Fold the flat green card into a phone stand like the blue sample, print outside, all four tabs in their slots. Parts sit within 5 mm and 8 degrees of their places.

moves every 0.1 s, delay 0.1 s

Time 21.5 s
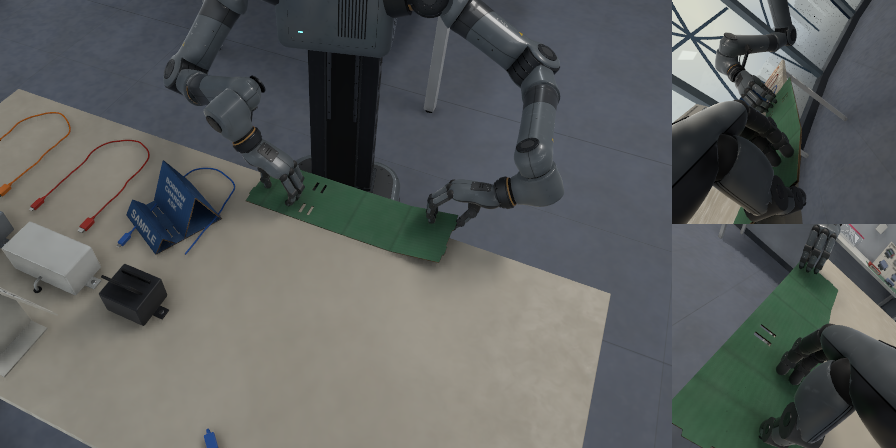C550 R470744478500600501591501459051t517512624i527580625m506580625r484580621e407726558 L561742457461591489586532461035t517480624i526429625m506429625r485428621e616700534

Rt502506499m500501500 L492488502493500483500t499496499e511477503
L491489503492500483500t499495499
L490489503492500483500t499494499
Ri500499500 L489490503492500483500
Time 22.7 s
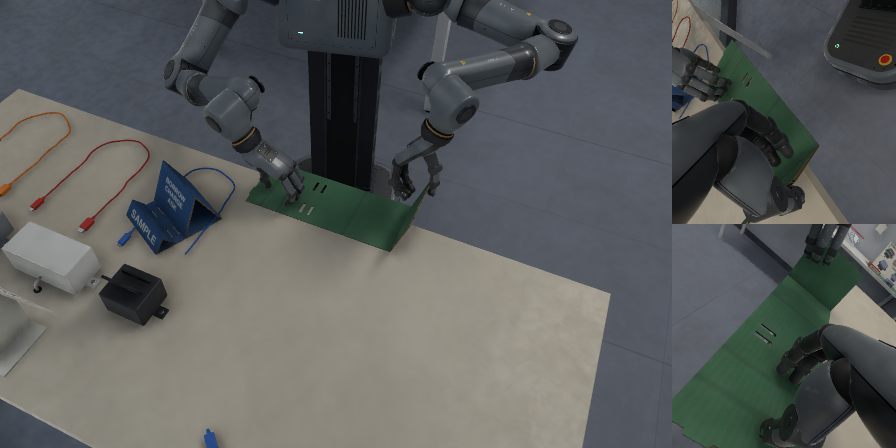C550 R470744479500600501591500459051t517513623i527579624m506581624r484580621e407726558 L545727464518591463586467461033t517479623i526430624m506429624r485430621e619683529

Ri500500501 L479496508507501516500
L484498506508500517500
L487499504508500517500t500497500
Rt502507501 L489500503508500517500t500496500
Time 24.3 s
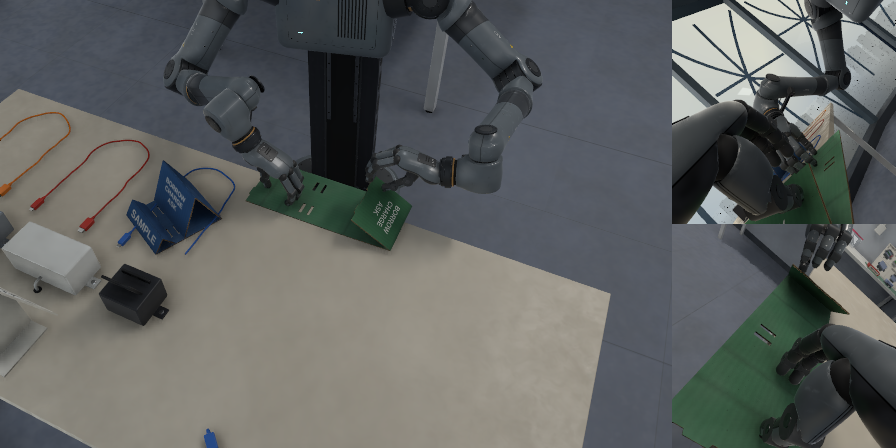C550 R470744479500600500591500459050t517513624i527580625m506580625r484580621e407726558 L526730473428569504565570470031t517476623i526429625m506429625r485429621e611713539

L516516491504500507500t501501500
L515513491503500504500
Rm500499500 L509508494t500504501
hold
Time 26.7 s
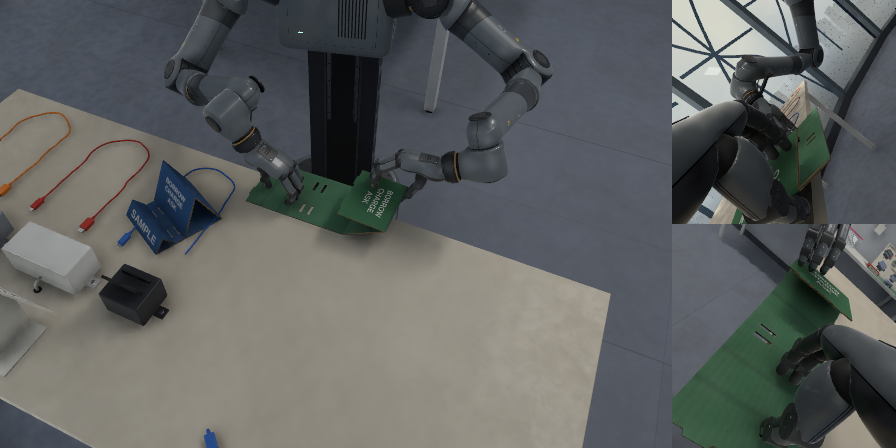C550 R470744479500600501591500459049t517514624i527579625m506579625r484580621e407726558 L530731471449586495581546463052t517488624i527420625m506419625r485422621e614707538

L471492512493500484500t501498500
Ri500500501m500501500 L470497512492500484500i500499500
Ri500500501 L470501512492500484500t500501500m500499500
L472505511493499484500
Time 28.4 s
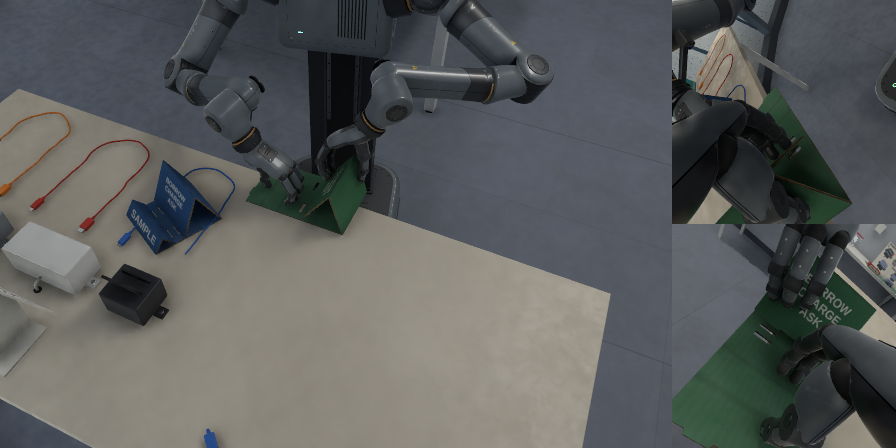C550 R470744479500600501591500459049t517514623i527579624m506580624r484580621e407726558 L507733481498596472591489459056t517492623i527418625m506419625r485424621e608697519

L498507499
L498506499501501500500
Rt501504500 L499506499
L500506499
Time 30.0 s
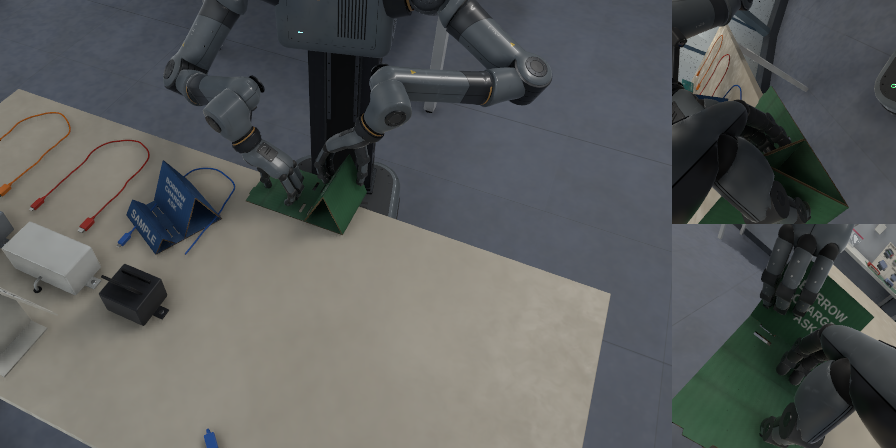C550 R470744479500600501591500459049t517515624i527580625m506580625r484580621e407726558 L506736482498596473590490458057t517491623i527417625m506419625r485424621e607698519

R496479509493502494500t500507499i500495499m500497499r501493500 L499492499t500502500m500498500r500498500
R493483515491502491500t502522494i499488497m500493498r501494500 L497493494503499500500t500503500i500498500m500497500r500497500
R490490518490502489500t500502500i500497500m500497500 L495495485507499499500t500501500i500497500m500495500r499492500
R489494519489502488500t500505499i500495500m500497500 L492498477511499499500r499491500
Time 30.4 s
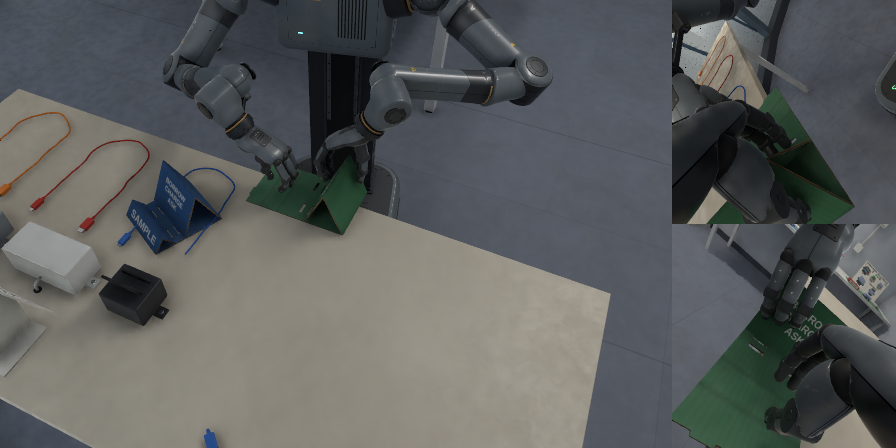C550 R468737482510599491590488458025t517528622i525568624m506571624r485569621e405728566 L506733480498597474591491459059t517493623i527416625m506418625r485422621e606697517

R489496520489502489500t501514495i499490497m500494498 L491500473513499500500t500499500
R490498521489502489500t499495501i500502500m500499500e511508552 L491501473513499500500
R490500520488502489500m500501501e516507552 L492502477511499499500
R490502519488502489500 L494506485507499499500
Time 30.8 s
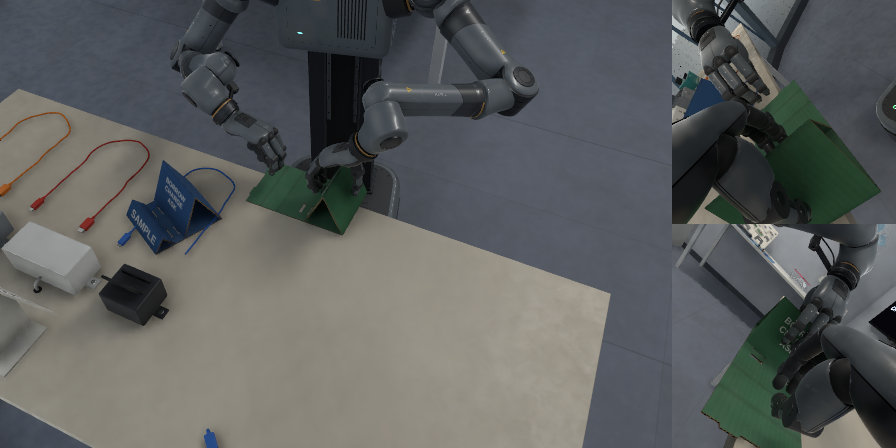C550 R464735490526593475584465459006t518540620i525559622m506564623r486567621e406732588 L502733470499600492591497459062t517493623i527414625m506414625r484414621e596698509

R491503519489502489500 L497510492504499500500
R492503518490502489500 L499513497
R492502516490502490500 L501514499
R493502512492502492500 L501512500
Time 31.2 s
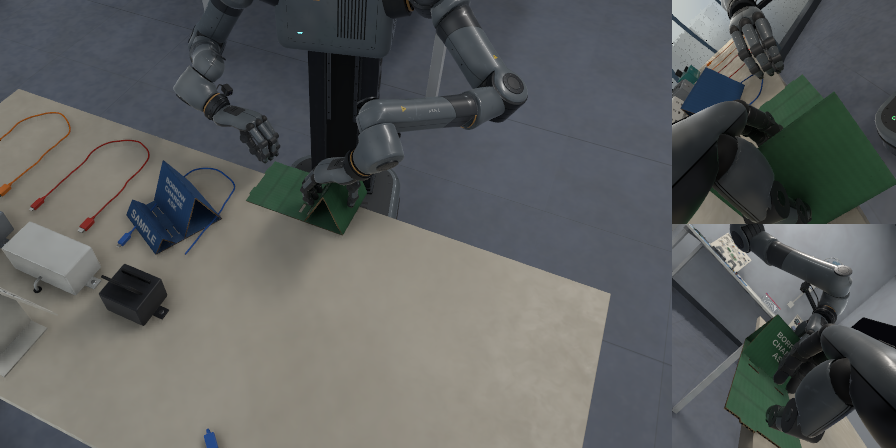C550 R461735498540581458575444465024t516527623i525567624m506567625r486567621e414732609 L500737466500600500591500460062t517493623i527414625m506414625r484414621e591699506

R496502508495501495500 L500510500
R498502503 Lm500501500
L501506499t500497501i500502500m500502500r500501500
Lt500494501m500501500
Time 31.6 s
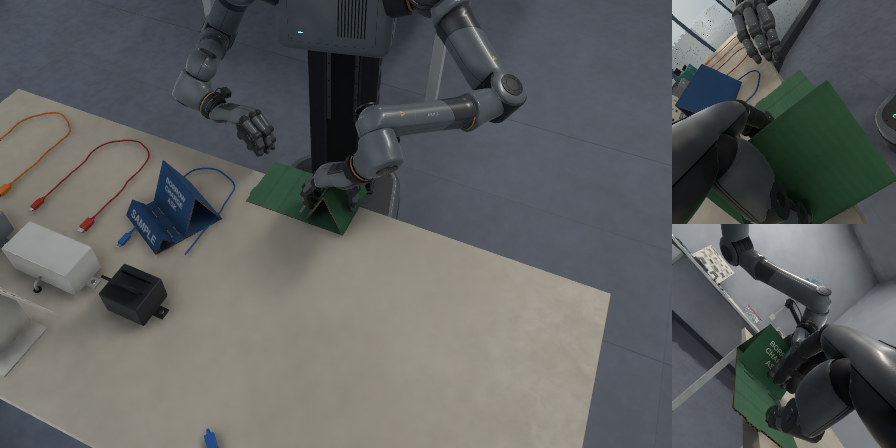C550 R459735502546574450570435469024t516527623i525567624m506567625r486567621e420731617 L500739466499600500591500460067t517496623i527413625m506412625r484413621e591700506

Lt501490500i500504500m500502500
Lt501484500i499507500m500504500
Lt501477499i499511500m500506500r500503500
Lt501478499
R501501499 Lt501480499i499510500
Lt501482499
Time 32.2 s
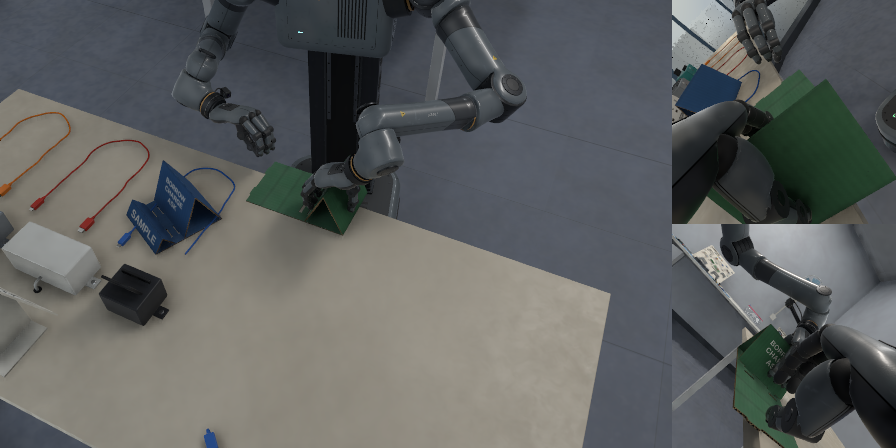C550 R459735502546574451570436469024t516527623i525567624m506567625r486567621e420731617 L500739466499600500591500460065t516494624i527413625m506412625r484413621e591700506

Lt501483499i499509500
Lr500502500
Lt501484499
R501506499499500498500 L501506500t501485499i499508500m500505499
R502517498498500495500 L501508500
R505525497497500494500 L501509500t501486500i499507500m500504500
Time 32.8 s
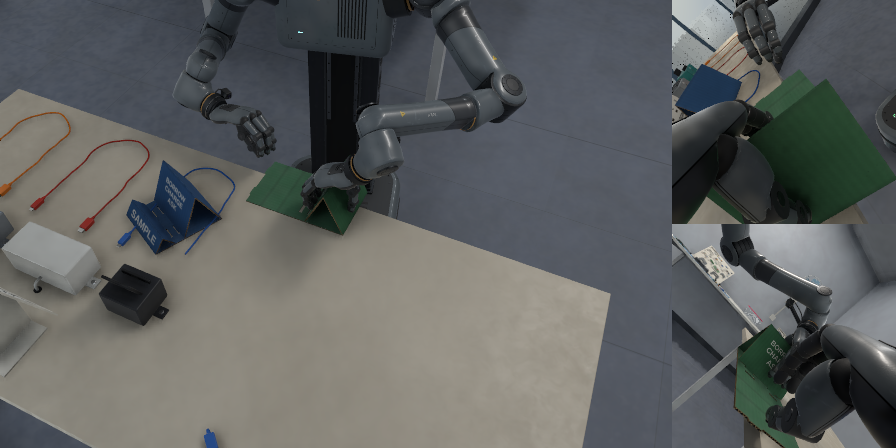C550 R459736502547573450569435469024t516527623i525567624m506567625r486567621e421732617 L500740466499600500591501460066t516495623i527413625m506412624r484413621e591700507

R508528496498500494500 L501510499t501487500i500506500
R511522494 L501511499t501488500i500505500m500503500
R513512492500500500500 Lt501489500r500501500
R513504492502500505500
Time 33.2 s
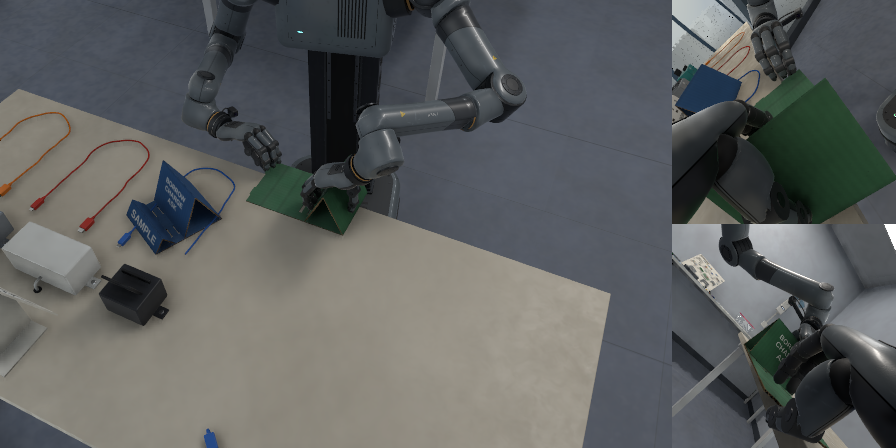C550 R463747501552568448564429471024t516527623i525567624m506567625r486567621e426734617 L500740466499600499591501460066t516495623i527413624m506412624r484413621e591701507

R511500493505500510500 Lt501490500i500504500
R508497495507500513500
R505496497507501515500 Lm500502501
R504496498507500516500 Lt500491501i500504501
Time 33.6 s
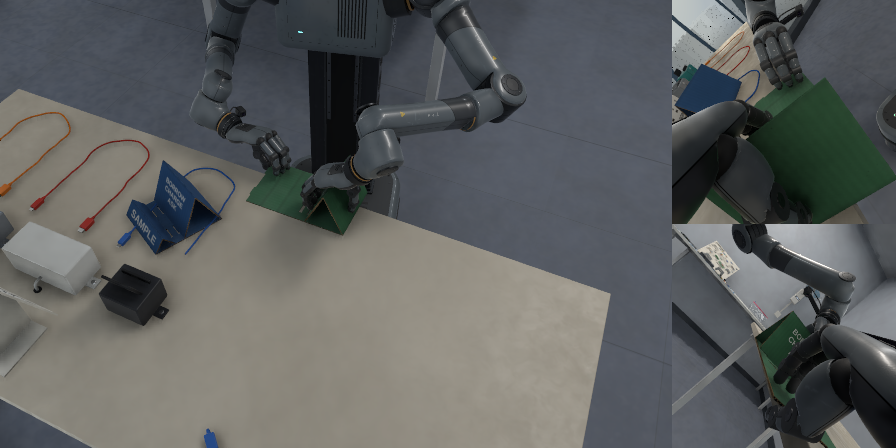C550 R468747498543577453572439467024t516526623i525567624m506567625r486567621e422734614 L500740466499600499591501459067t517496623i527413624m506412624r484413621e591701507

R503496497508500516500t501501500 Li500503501
R503496497508500517500e491504478 Lt501492501
R504497497507500517500i500499501e508511476 Lt501488500i500505500m500503500
R504498497508500517500t500503500e523517473 Lt501483500i499508500m500505500r500502500
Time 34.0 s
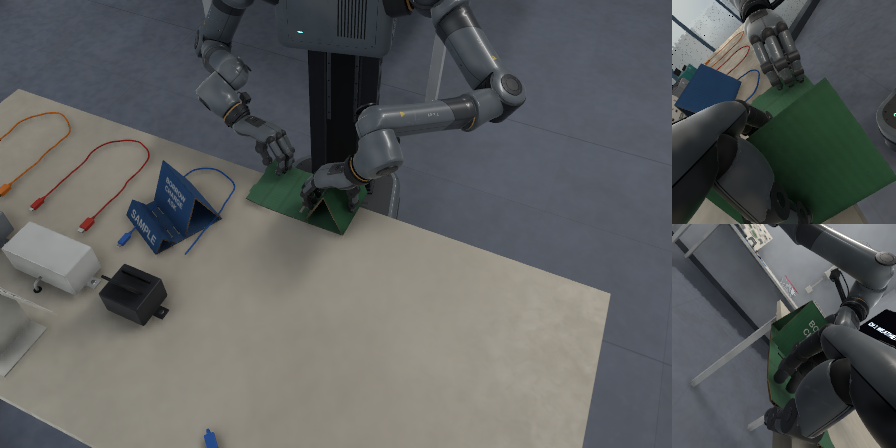C550 R468746498522590461585463462027t517524624i525568624m506567625r486567621e417734606 L500740466499600499591500460068t516496623i527412625m506412624r484413621e591701507

R504498497508500517500t500504500e517514469 Lt501481500i499509500
R505499496508500517500t500506499e502506465 Lt501482500
R505500496509500517500t500507499i500499500 Lt501483500i499508500
R506501496509500517500t500508499 Lt501484500
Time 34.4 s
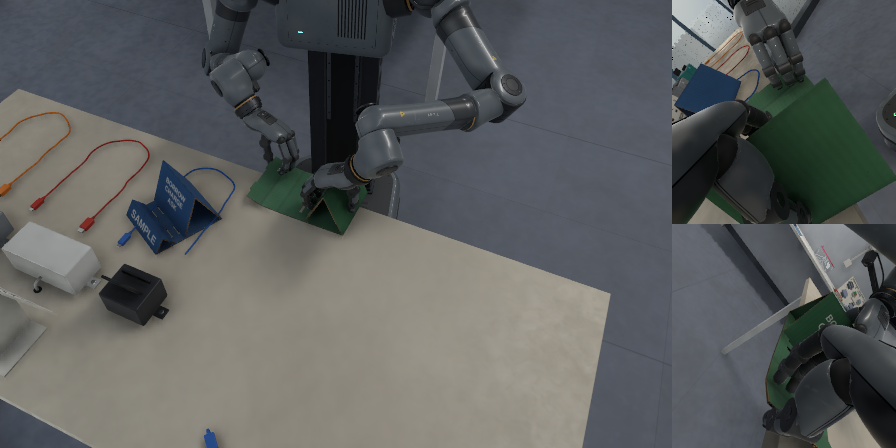C550 R469744498499596471591488459028t517522624i525567625m506567625r486567621e422740593 L500740466499600499591500460067t516495623i527413625m506412624r484413621e591701506

R507501496509500517500t500508499
R508501495509499517500t500509498 Li499507500
R510500494508499518500t500509498 Lt501485500
R512500494507499515500t500510498
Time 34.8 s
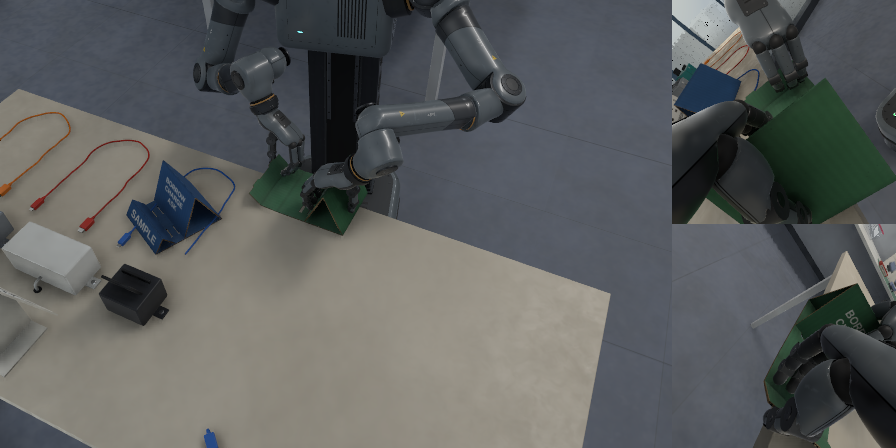C550 R470742497475595483590516459027t517523624i525566625m506567625r486567621e420738575 L500740466500600499591500460067t516496623i527413625m506412624r484413621e591701506

R514499493505499510500i500502500
R514498492502499503500t500510498i500503500 L501510500m500504500
R513497492498499494500 Lt502485500i500506500
R511498494495500487500t500510498 Lt502486500
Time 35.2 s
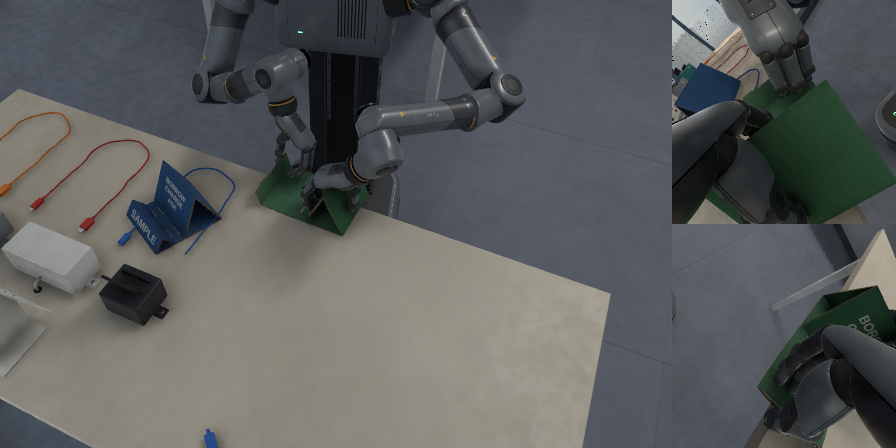C550 R474741495461591488586532460026t517525624i525567625m506567625r486567621e423736562 L500740466500600499591500460067t515496623i527413624m506412624r484413621e591701506

R510500495494500484500 Li500505500
R509502495493499483500e505509529 Lm500503500
R508503495492499482500t501510498 Lt502487500
R507504495493499484500
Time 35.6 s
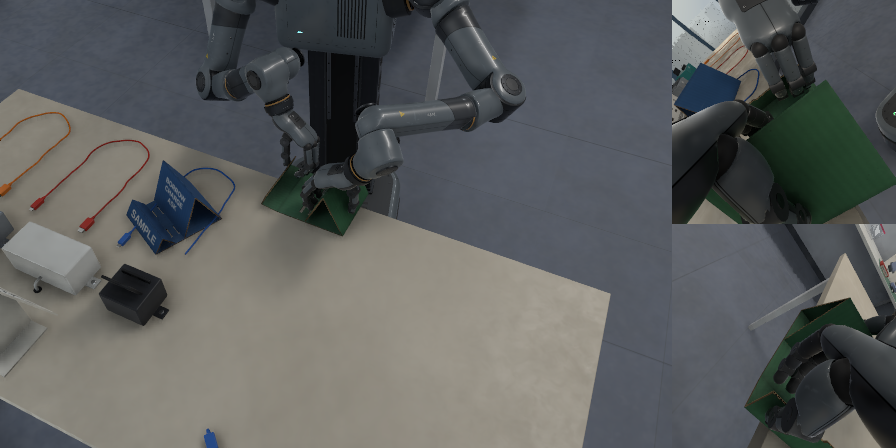C550 R479740493480596480590510458025t516526624i525567625m506567625r486567621e424739570 L500740466500600499591500460067t515497623i527413624m506413624r484413621e591701507

R506505495494499487500 Lt502488501i500504501
R504504496496500491500
R503504497498500495500t502510497 Lt502489501m500502500
Lt502486500i500505500m500503500
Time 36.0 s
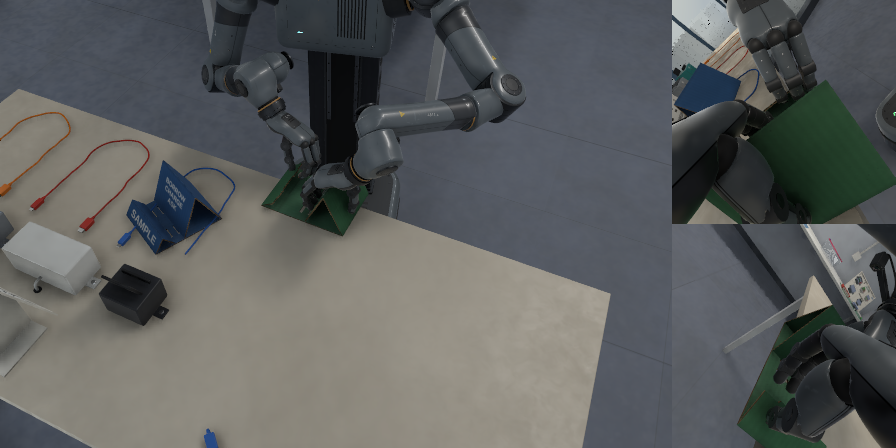C550 R481741492497596472590491458025t516526624i525567625m506567625r486567621e425741581 L500740466500600499591500460068t515497623i527413625m506413624r484413621e591701507

R502503498 Lt502481500i499508500m500504500r500502500
Lt502479500i499509500m500505500
Rt502505499 Lt502480500i499508500
Rt502501500i500502500m500503500r500503500 Lt502482500
R497500501499500495500t503493501i501508500m500508500r499509500 Li499507500m500504500
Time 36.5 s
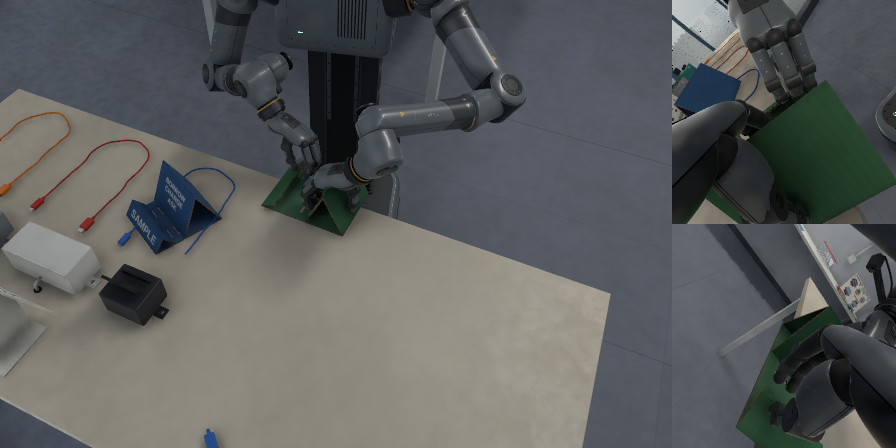C550 R481741492499596471590488458020t516531622i525567625m506567625r486567621e425741581 L500740466500600499591500460067t515496623i527413625m506413624r484413621e591701507

R492498503497500491500t503485501i501513500m500513500r499512500
R487500505495500488500t503480501i501513500m500513500r499512500 Lt502483500
R484503506493500485500t501481500r499508500
R486506505492500483500t500486500
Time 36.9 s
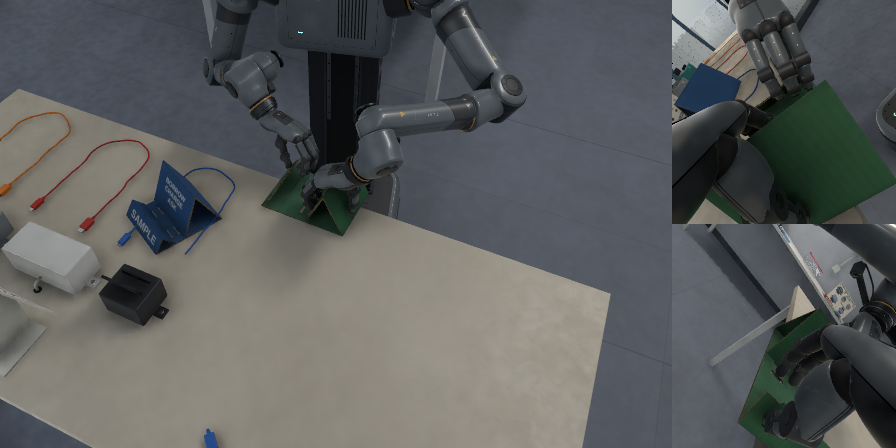C550 R479740493509594467588477459045t519518623i527579625m506579625r485579621e424741590 L500740466499600499591500460067t515496623i527413625m506412624r484413621e591701507

R490510503492501484500t498496500
R495514500493501484500t498502500e511496530
R500514498493500484500t498504500e512497522
R505511495493500486500
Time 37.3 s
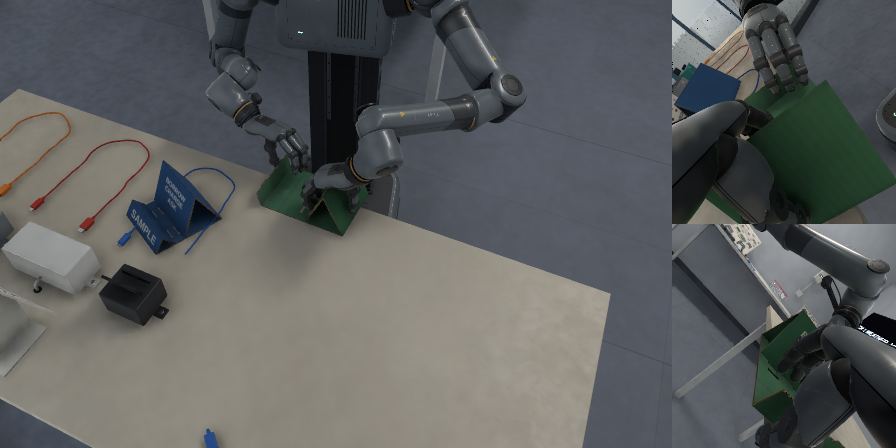C550 R475743495532584456579451463059t518507623i527583625m506583625r484583621e427739606 L500740466500600499591500460067t515496623i527413625m506412624r484413621e591701507

R508507494495500489500
R507499495496500492500
R504491497497500493500
R503487497498500494500
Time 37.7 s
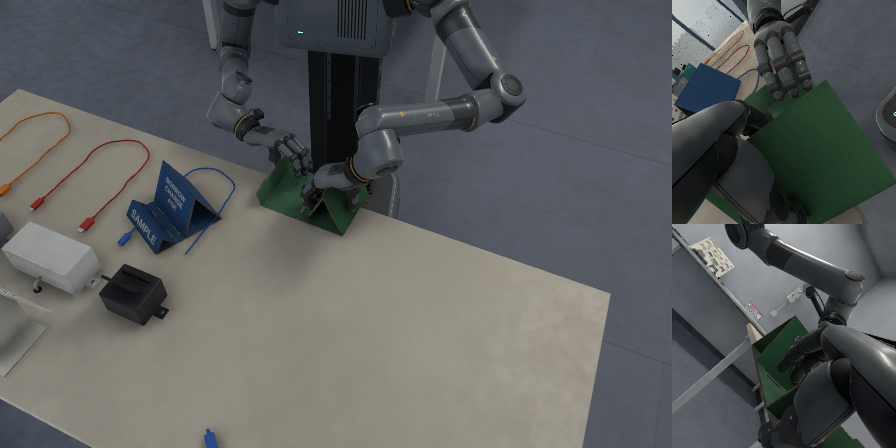C550 R479745493546573449569435468057t517510623i527583625m506583625r484583621e430738610 L500740466500600499591500460067t515496623i527413625m506412624r484413621e591701507

R505486496498500495500t500502500
R507485496498500496500t500504501
R509486495498500497500
R512488493499500498500t501509501
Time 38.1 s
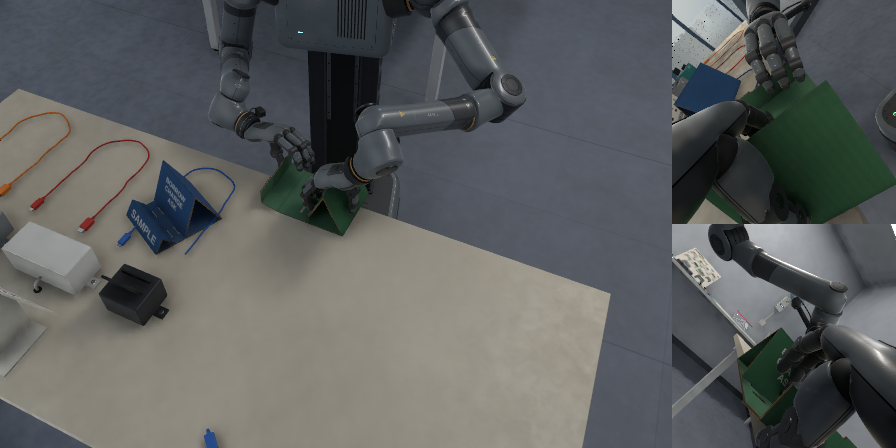C550 R480739493551568447563429470063t516504623i527583625m506583625r484583621e432739609 L500740466500600499591500460067t515497623i527414625m506413624r484413621e591701506

R515491491499500498500t501512501
R514495492t501514500
R513498493t501516500 Lt503484500i500505500m500503500
R509500494t501516500
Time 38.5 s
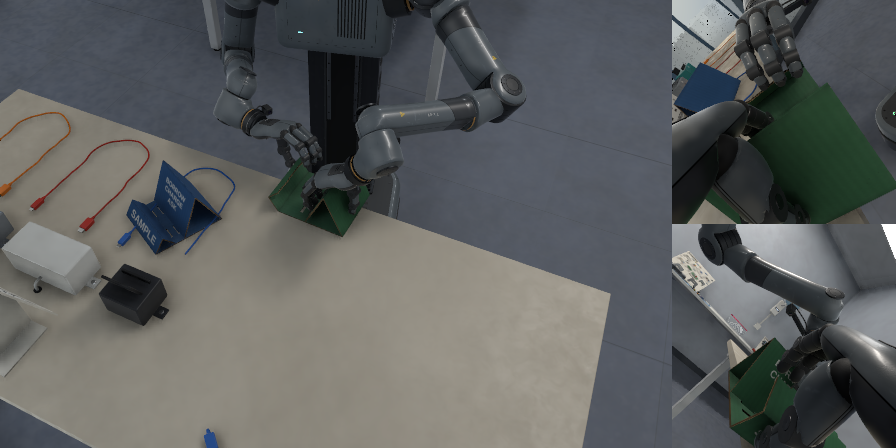C550 R484735491552566446561427470064t517503623i527583625m506583625r484583621e433740606 L501740465500600499591500459067t514497623i527414625m506413624r484413621e591701506

Rt502514500
R503501497t502513500
Rt501512499 Lt504485500
Rt501512499
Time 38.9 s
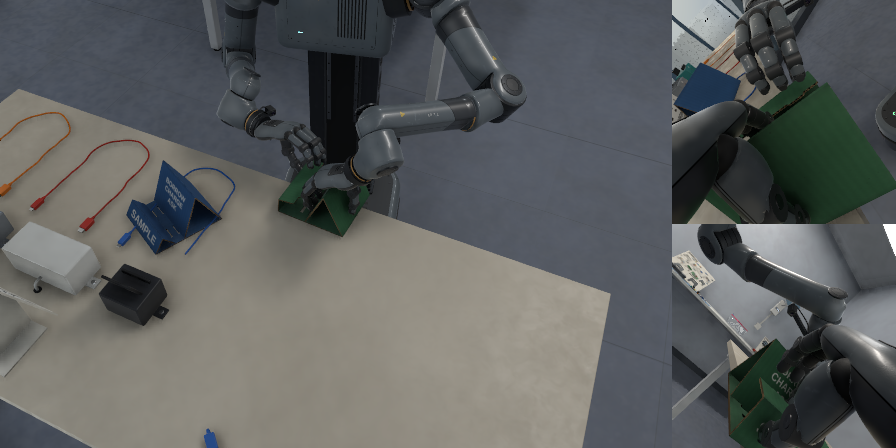C550 R487735489552566446562427470057t517509624i527583625m506583625r484583621e434741605 L501740465500600499591500459067t514497623i527414625m506413624r484413621e591701506

Rt501512499
Li500504500
hold
hold
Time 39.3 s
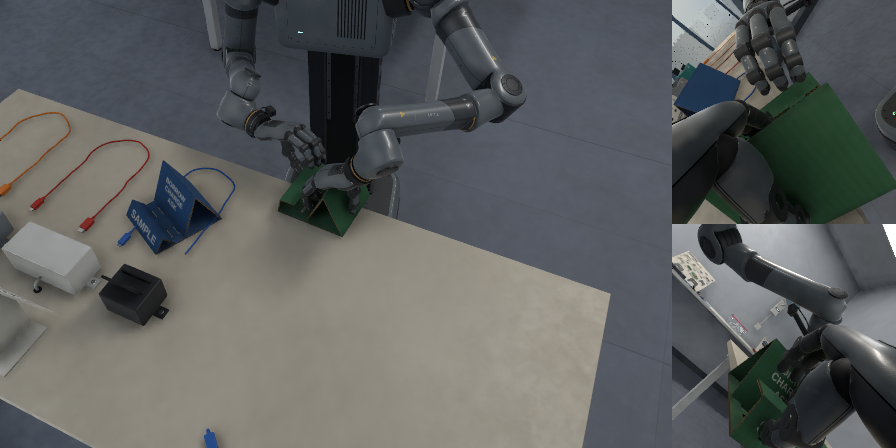C550 R487735489552566446562427470056t517511624i527583625m506583625r484583621e434741605 L501740465500600499591500459067t514497623i527414625m506413624r484413621e591701506

Ri499488500m500489500r501488500
Ri499493502m500492503r501491501
Ri499492501m500489500r501491501
Ri499491500m500488498r501490500
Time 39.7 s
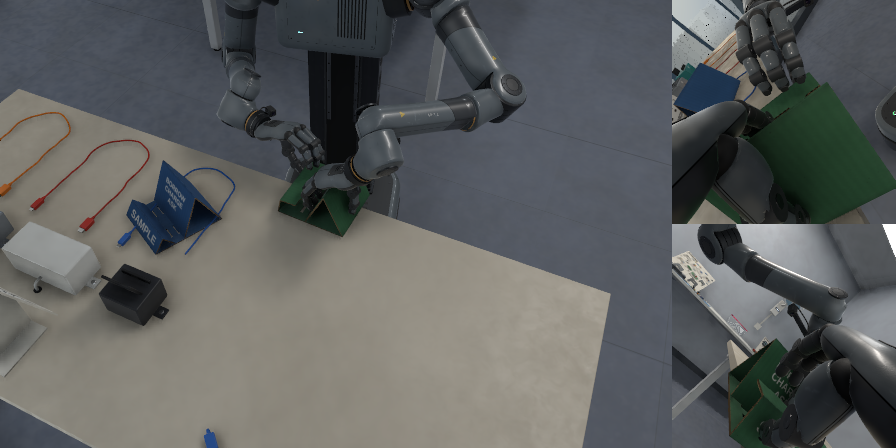C550 R487735489552566446562427470048t517511624i526575625m506576625r485575622e434741605 L501740465500600499591500459067t514497623i527414625m506413624r484413621e591701506

Ri499488499m500486496r501489500
Ri499489499m500488497r501489499 Lt503486500
Ri499489498m500489497r501492499
Ri499488497m500489497
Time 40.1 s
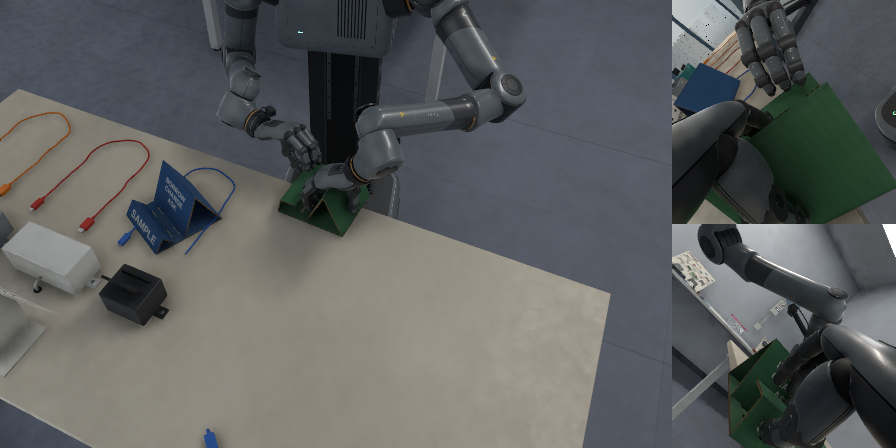C550 R487735489552566446562427470035t517512624i525564625m506561623r486563622e434741605 L501740465500600499591500459067t514497623i527414625m506413624r484413621e591701506

Ri499489497m500491497
hold
Rm500497499
hold
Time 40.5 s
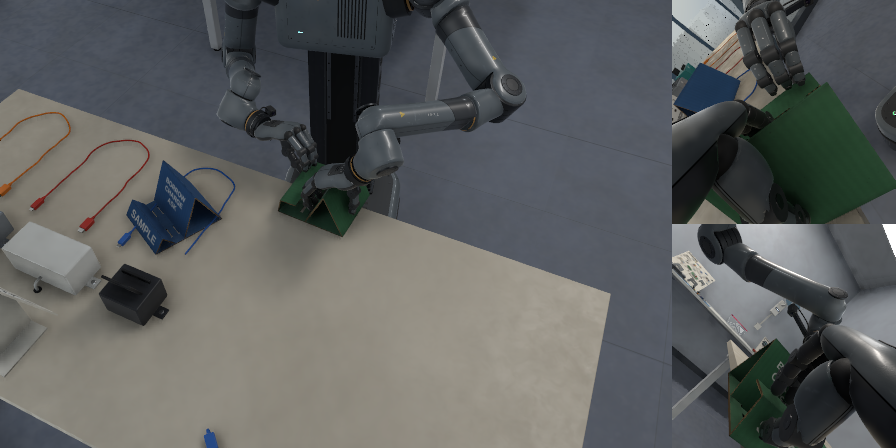C550 R487735489552566446562427470022t517512624i524551622m506550619r486558621e434741605 L501740465500600499591500459067t514497623i527414625m506413624r484413621e591701506

R503500498500499500500
R505501497503500505500e503502494
R507502496506501511500e504504488
R508502496508501515500e503505482
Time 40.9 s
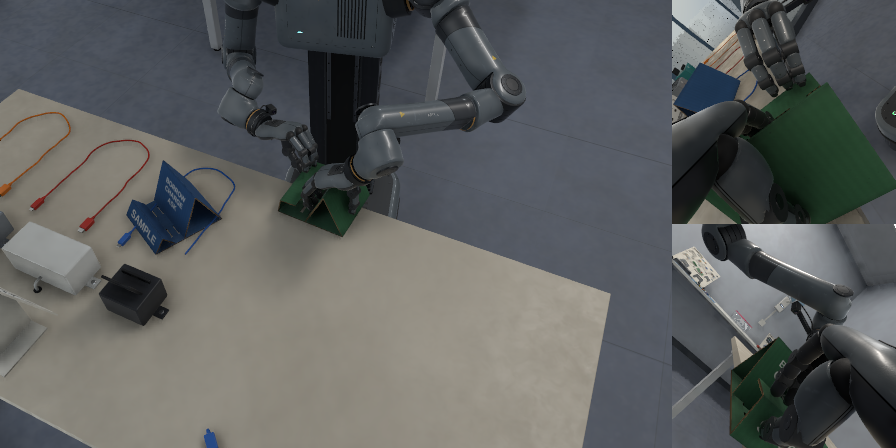C550 R487736489548570448566432468020t516513623i524550622m506549619r486558621e434741604 L501740465500600499591500459067t514497623i527414625m506413624r484413621e591701506

R509503496509501516500e503505478
R508503496509501517500i500501501e503504475
R507504497509501517500
R506506497509501517500
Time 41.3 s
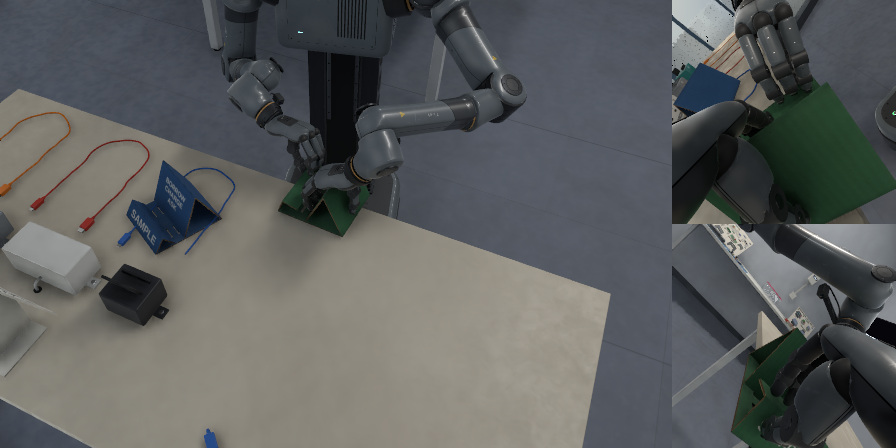C550 R489737488528586457580454460019t516515623i524551622m506549619r486558621e435743595 L501740465500600499591500459067t514497623i527414625m506413624r484413621e591701506

R505508497509500517500i500499500
R504508498508500516500i500497499
R503508498508500514500i500495498
R502506499505500509500i500494497
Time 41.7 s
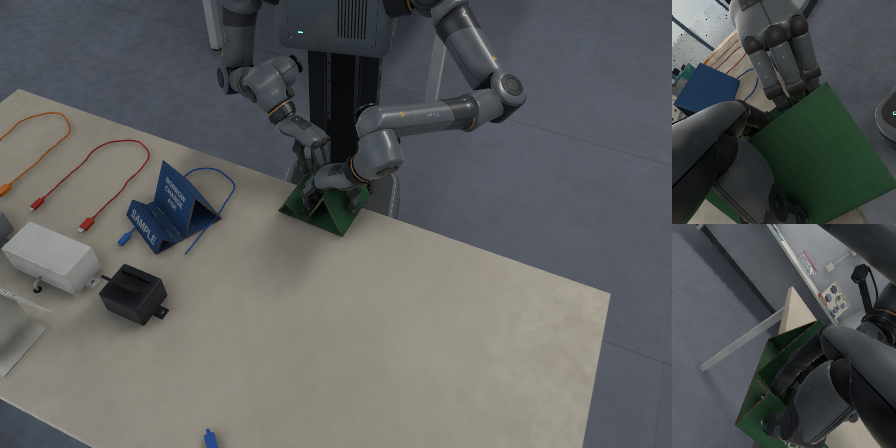C550 R490739488508594466587477456016t516518623i524552623m506549619r486558621e435743582 L501740465500600499591500459067t514497623i527414625m506413624r484413621e591700507

Ri500495497m500500501
hold
hold
hold
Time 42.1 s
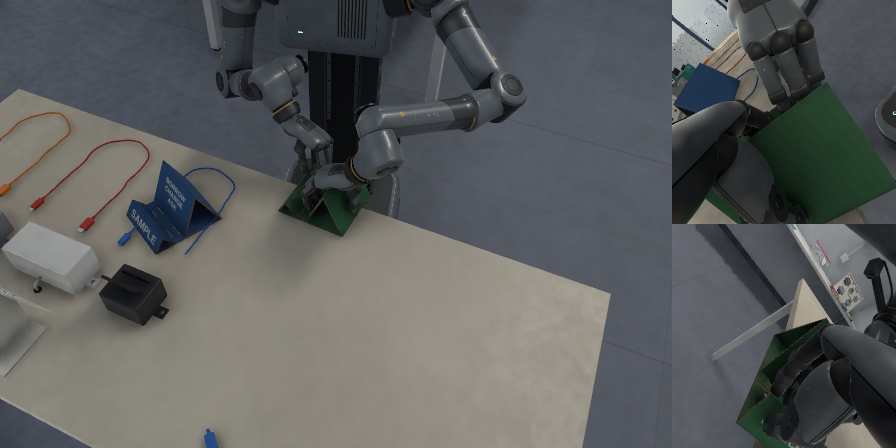C550 R490740488500595470588485456015t515519623i524550622m506549620r486558621e434743578 L501740465500600499591500459067t514497623i527414625m506413624r484413621e591701507

hold
R501504499504500505500
R503505498506500509500e497497478
R503506498505501508500e496497482
R501506498503501504500
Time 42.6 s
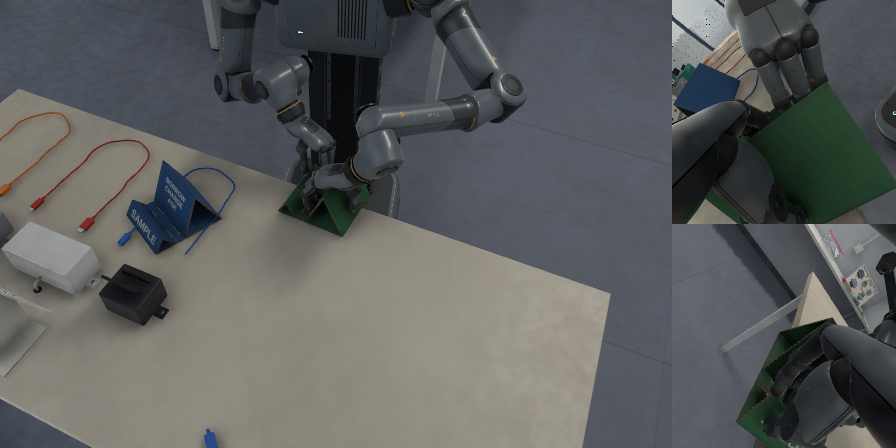C550 R491740488492596474589495455015t515518623i524550621m506549620r486558621e434742573 L501740465500600499591500459067t514497623i527414625m506413624r484413621e591701506

R500507499501500502500
R500508500
R499508500501500500500
R498510500i500502501m500500499
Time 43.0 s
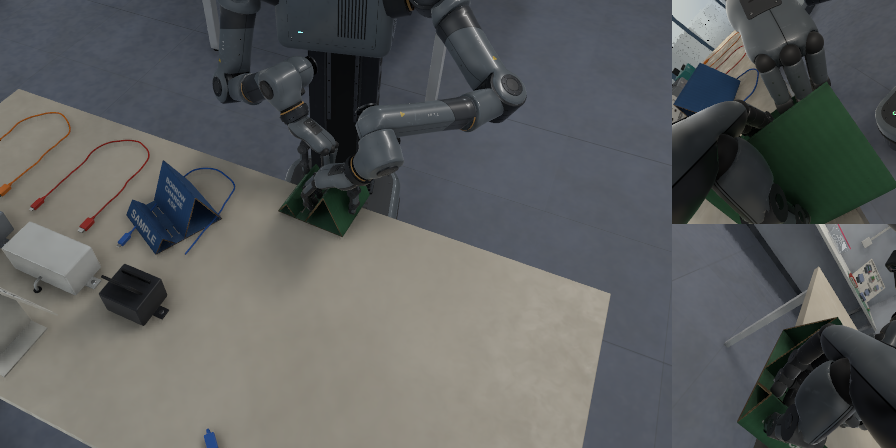C550 R491741488490596475589497455015t515518623i524550621m506549620r486558621e433742571 L501740465500600499591500459067t514497623i527414625m506413624r484413621e591701506

R497510500i500502502
R497510501
R497510500
Ri500498500m500497498
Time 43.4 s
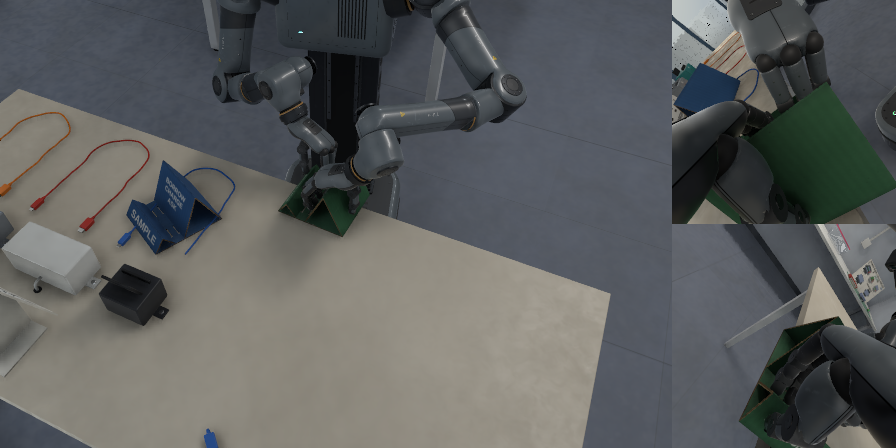C550 R491741488490596475589497455016t515519623i524552623m506550620r486558621e433742571 L501740465500600499591500459067t514497623i527414625m506413624r484413621e591701506

Ri500497499m500495498
hold
Rt499493499i500498498m500498499
Rt497484500m500497499
Rt496476500
Rt497479499i500498498m500497499
Rt497480497i500498499m500497500
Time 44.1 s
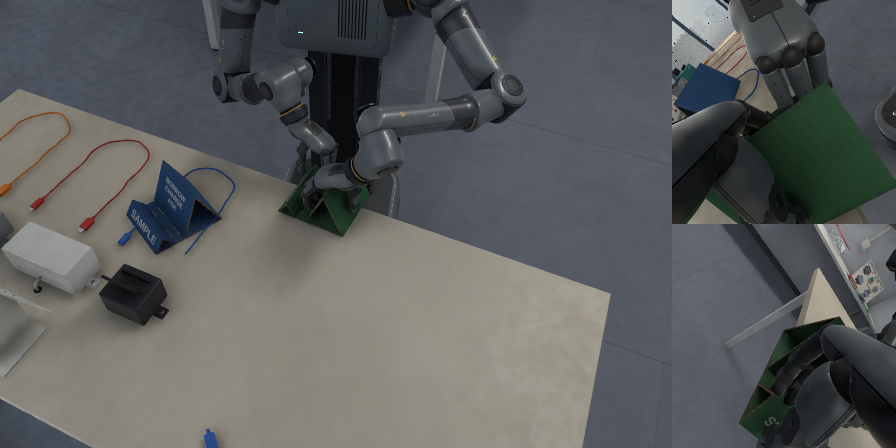C550 R491742488491596475589497455029t512504623i524551622m506549619r486558621e433742571 L501740465500600499591500459067t514497623i527414624m506412624r484413621e591701506

R496506500t499490498i500498500 Lm500503500r500502500
Ri500497501m500496500
Ri500496500
Rt500501500i500498501m500496498 Lm500504500
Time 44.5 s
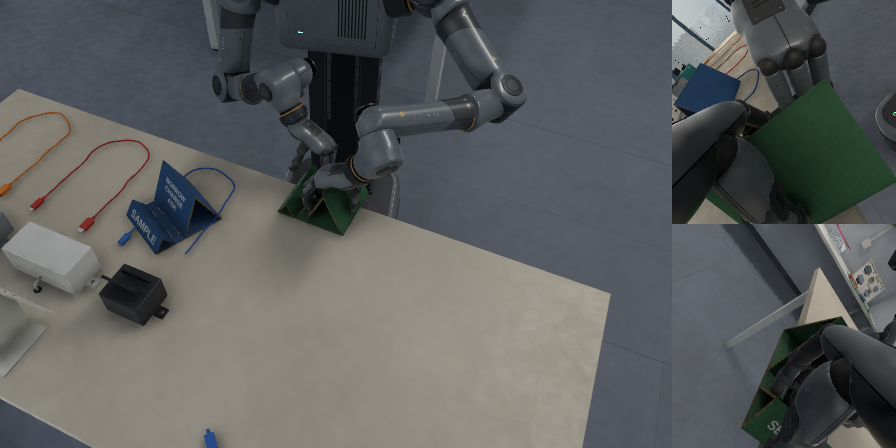C550 R491742488491596475589497455047t510486621i524550622m506549620r486558621e433742572 L501740466500600499591500460067t515496623i527413624m506412624r484413621e591701507

Ri500500501m500497497
Ri500502500m500498496 Lt501487500
Ri500505500m500500497
Ri501507501m500500497
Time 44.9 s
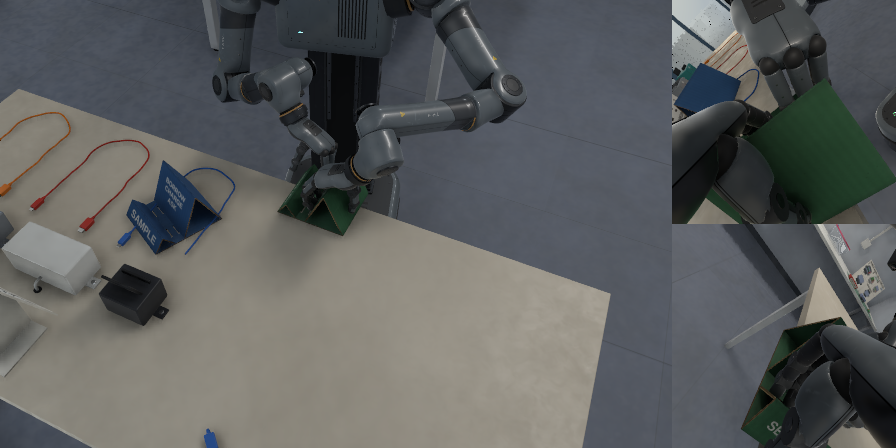C550 R491742488491596475589497455045t510487621i524549623m506548619r486558621e433742572 L501740466500600499591500460067t515496623i527413624m506412624r484413621e591701507

R497504499i501507501m500500499
R498499499i500503500m500499501
R498493499i500497499m500497502 L500508500
R496484498i500495499m500495501 L500506499
